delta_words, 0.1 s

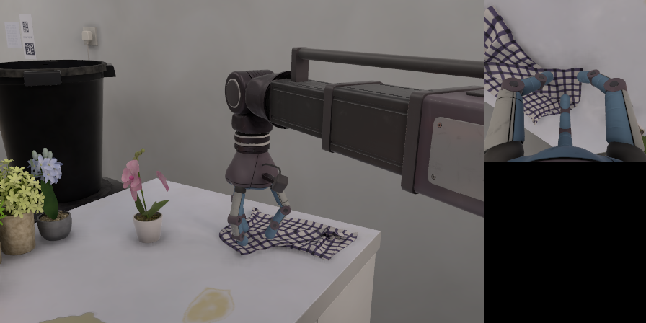R 17 354 776, 0 100 -1, -100 0 4, 44, tips 0 -30 146, 26 15 146, -26 15 146. Camera 1367, 0 28 96, 100 0 0

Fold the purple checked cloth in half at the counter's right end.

R left 4 near 1 open 1t500500500i500501501m499501500
